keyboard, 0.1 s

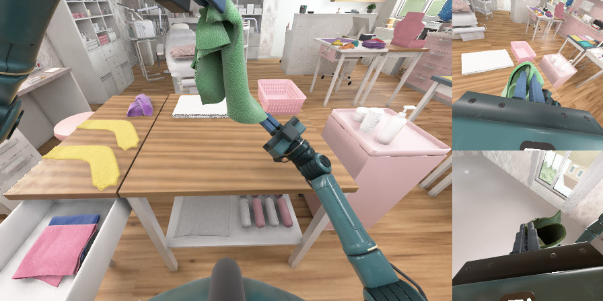R 90 241 447, -70 -48 53, -71 36 -61, 3. L -19 6 397, 47 40 79, 86 -2 -50, 8. Base. Head 0 40. Camera 1281, 0 64 77, 100 0 0

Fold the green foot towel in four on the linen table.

R> d5 f8 s6 i1 l2 x3 L> a2 f11 s4 x3
